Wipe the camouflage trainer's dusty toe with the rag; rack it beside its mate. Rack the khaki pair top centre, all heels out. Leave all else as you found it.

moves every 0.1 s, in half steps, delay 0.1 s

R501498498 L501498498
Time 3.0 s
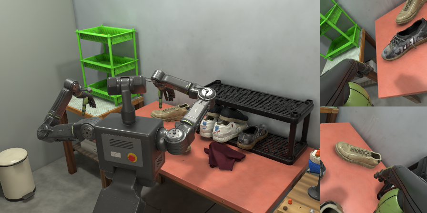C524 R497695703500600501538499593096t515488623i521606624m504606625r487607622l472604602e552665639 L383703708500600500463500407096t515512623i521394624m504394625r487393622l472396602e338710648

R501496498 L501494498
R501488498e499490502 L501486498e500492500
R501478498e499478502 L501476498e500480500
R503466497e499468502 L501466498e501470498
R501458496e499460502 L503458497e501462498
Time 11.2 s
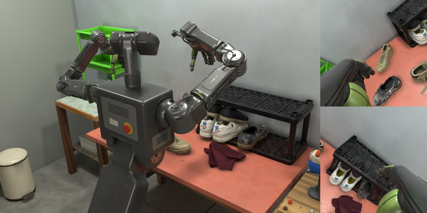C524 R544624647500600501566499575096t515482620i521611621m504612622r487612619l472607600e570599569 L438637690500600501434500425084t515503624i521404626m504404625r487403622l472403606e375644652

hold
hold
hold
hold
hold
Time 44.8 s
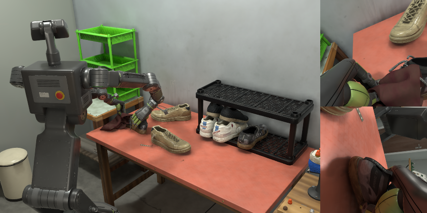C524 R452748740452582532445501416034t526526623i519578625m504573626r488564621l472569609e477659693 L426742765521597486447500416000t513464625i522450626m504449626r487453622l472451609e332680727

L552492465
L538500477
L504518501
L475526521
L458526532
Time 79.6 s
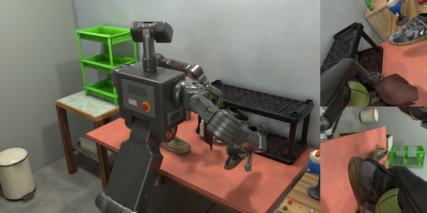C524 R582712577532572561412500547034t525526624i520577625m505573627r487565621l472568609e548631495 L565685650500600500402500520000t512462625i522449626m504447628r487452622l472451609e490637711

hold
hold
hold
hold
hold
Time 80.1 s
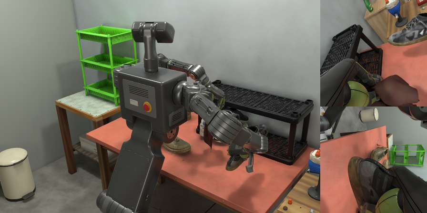C524 R582711576533572561412500547034t525526624i520577625m505573627r487565621l472568609e548631495 L565684649500600500402500520000t512462625i522449626m504447628r487452622l472451609e491637711

hold
hold
hold
Rt496547475i500472493m500479492r501494498
L497498500
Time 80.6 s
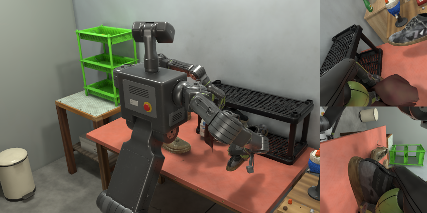C524 R583712576533572561412500547034t524526624i520577625m505573627r487565621l472568609e548631495 L566684649500600500402500520000t512462625i522449626m504447628r487452622l472451609e491637711

hold
hold
hold
hold
hold
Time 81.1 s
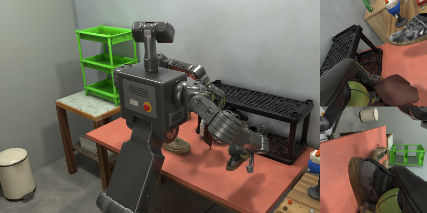C524 R583712576533572561412500547033t524526624i519577625m504573626r488565621l472568609e548631495 L566684649500600500402500520000t512462625i522449626m504447628r487452622l472451609e491637711

hold
hold
hold
hold
hold
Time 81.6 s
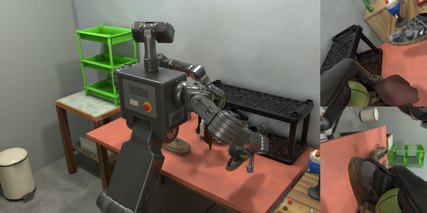C524 R583712576533572561412500547033t524526624i519577625m504573626r488565621l472568609e548631495 L566684649500600500402500520000t512462625i522449626m504447628r487452622l472451609e491637711

hold
hold
hold
hold
hold
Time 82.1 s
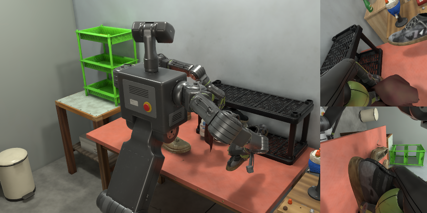C524 R583712576533572561412500547034t524526624i519577625m504573626r488565621l472568609e548631495 L566684649500600500402500520000t512462625i522449626m504447628r487452622l472451609e491637711

hold
hold
L506516492
L515538482
L526560472
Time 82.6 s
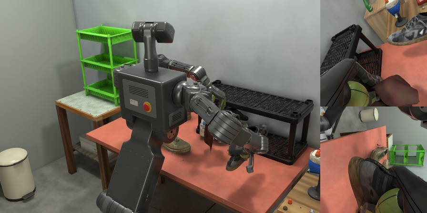C524 R583712576533572561412500547034t524526624i519577625m504573626r488565621l472568609e548631495 L568688647500600500402500520000t512462625i522449626m504447628r487452622l472451609e493640709

L532574467
L535580464
L532582464500500497500
L523588475e521550465
L511592486
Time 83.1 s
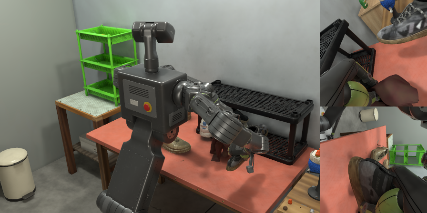C524 R583712576533572561412500547034t524526624i519577625m504573626r488565621l472568609e548631495 L577711639500600500402500520000t512462625i522449626m504447628r487452622l472451609e501654700

L505594494
L500596497
L498594499
L498590499
Rt495547475r501494498 L500576500e483562473
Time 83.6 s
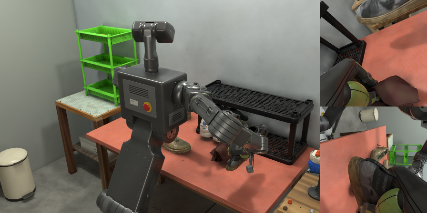C524 R583712576533572561412500547034t524526624i519577625m504573627r488565621l472568609e548631495 L578737638500600500402500520000t512462625i522449626m504447628r487452622l472451609e500669693

L500560500e480560473
L497548500e479554475
L497538500t510452470i495529484e481544476
L499522502t508466482i497517492m501508494r499492501l498492502
Lt504497497i499491500m500486499r499475502l497480502
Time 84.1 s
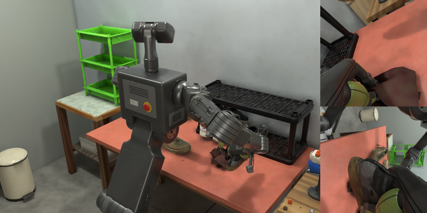C524 R583712576533572561412500547034t524526624i519577625m504573627r488565621l472568609e548631495 L577749638500600500402500520000t512462625i522449626m504446628r487451622l471449610e495681687

Lt503523500i500474501m500476499r500469500l500469500
Lt504529500i499472499m500475498
Lt502527500i498477497r501488498
L497498500498500499500t500511500i499492498m500494499l502494499
Lt499502500i500499500l501497499
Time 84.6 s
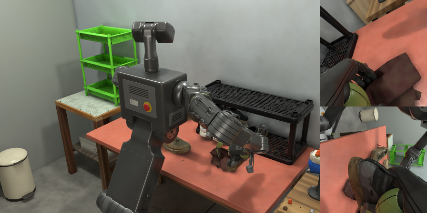C524 R583712576533572561412500547034t524526624i519577625m504573627r488565621l472568609e548631495 L578749638500600500402500520056t516489624i521417624m504418625r487419622l472418610e495681688

hold
Lt500499500
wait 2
R503512515500500500500 L499472502
R506532534 L499444502
R510548550497498500500 L499418502502500501500
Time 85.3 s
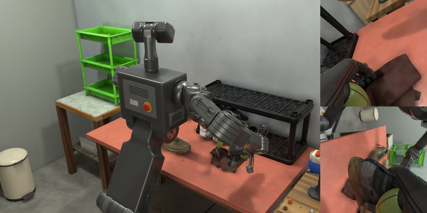C524 R583714578532572561412500547034t524526624i519577625m504573627r488565621l472568609e553633496 L577746638501600500402501520054t515488624i521419625m504418625r487418622l472416609e495679689

R512556557 L497402503
R512550551497500500500 L490392500e514450527
R508536538497500500500e567512535 L477400494t500506500i500494500m500494500r500494500l500495500e510454526
R502518520 L443436478t500518500i500482500m500483500r500483500l500484496e492480522
L415476468t500526498i500475498m500473498r500476498l501481493e478506518
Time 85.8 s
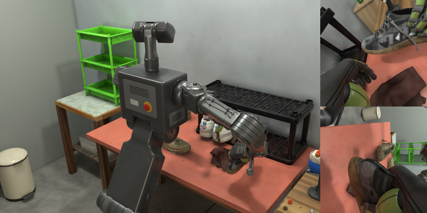C524 R587727591531574559411500546034t524526624i519577625m504573627r488565621l472568609e572638505 L575721637500600500402500520062t515491624i521415626m504414625r487414622l472412609e496670697

L415494468t500523495i500478495m500477496r500480497l501486493
L437498476m500487497r500486497
L466500488l500496497
Ll499496497
hold
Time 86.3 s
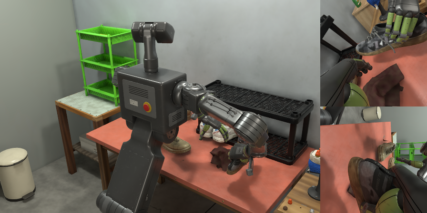C524 R586727591531574559411500546034t524526624i519577625m504573627r488565621l472568609e572638504 L559720630500600500402500520096t515518620i521389621m504388622r487388619l473396602e492673699

Ll499497498
hold
hold
hold
R496496502
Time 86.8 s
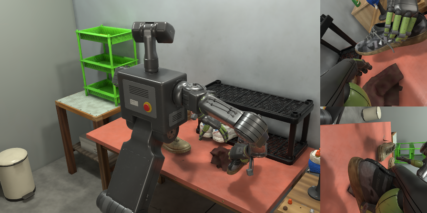C524 R587727591531574559411500546034t524526624i519577625m504573627r488565621l472568609e572638504 L559720630500600500402500520096t515518620i521389621m504388622r487388619l473396602e492673699

hold
hold
hold
R510500519500502500500
R525504542500504500500e555498537
R539510566501506498500e580496561
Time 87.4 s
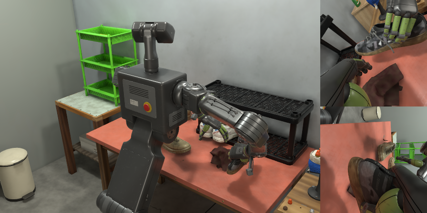C524 R588728593532574559412500547034t524526624i519577625m504573627r488565621l472568609e577638508 L559720630500600500402500520096t515518620i521389621m504388622r487388619l473395602e492673698

R546514579501506498500e585502576
R552516585500508500500
R552514585500508500500e565510582 Ll499497498
R553510580501506498500e549518572
R552508575501506498500e539522566
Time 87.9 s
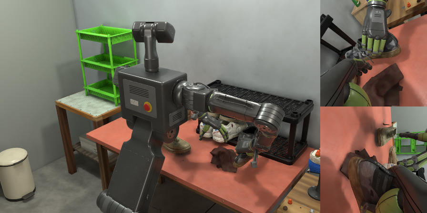C524 R602732615535575557415500553034t524526624i519577625m504573627r488565621l472568609e597640530 L559720631500600500402500520096t515518620i521389621m504388622r487388619l473395602e492673699

R553504567e533520564
R553502562501504498500e527518559
R555502556 Ll499497498
R556498554
R556498554
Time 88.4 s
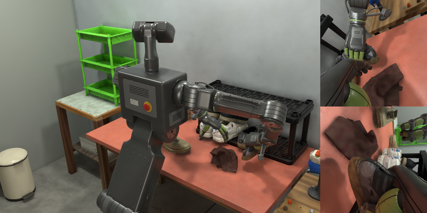C524 R617735632537575556417500555034t524526624i519577625m504573627r488565621l472568609e604644546 L559720631500600500402500520096t515518620i521389621m504388622r487388619l472394601e492672698

R556498554 Ll499496497
R558498553
R556498552 Ll500497498
R545502543500500500500
R533508532497500500500 Ll500497498
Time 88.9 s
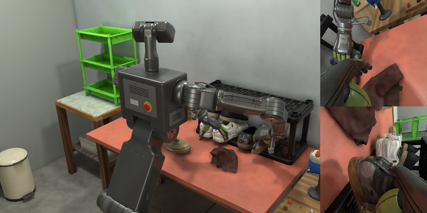C524 R633735647536575556417499555034t524526624i519577625m504573627r488565621l472568609e607648563 L559720631500600500402500520096t515518620i521389621m504388622r487388619l472392600e492673698

R519514518496500502500 Ll500499499
R508516509496500502500
R502518504495500503500
R499518502493500502500
R497510500
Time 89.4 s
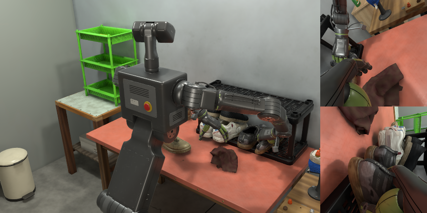C524 R637741651534578552417499555034t524526624i519577625m504573627r488565621l472568609e607652572 L559720630500600500402500520096t515518620i521389621m504388622r487388619l472390598e492673698

R497502500t496538484i501479496m500483494r500496499
Rt498514496i501493499m500494498r500499500
R497496500500500500500t500499500i500501500m500501500r500501500l500501500
Rt500497500i500503500m501503500r500503500l500504500
Rt499497500i500505500m501505500r500505500l500506500
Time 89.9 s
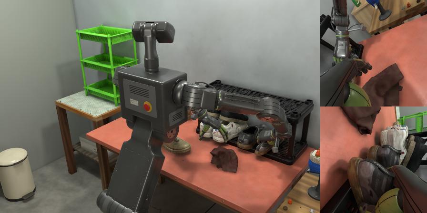C524 R637742651533579551416500555039t525523624i519579625m503574627r488567621l472568609e607653572 L559720630500600500402500520096t515518620i521389621m504388622r487388619l472390598e492673698

Rt494482500i501516500m501515499r501516500l500519500
Rt491468498i502526498m501526497r501524501l500524498
R497498497t492468497i502527495m500527497r500530500l500522495
Rt496483498i501511497m500515499r499521499l501513495
Rt499496500i501499501m499504501r499511499l500508496
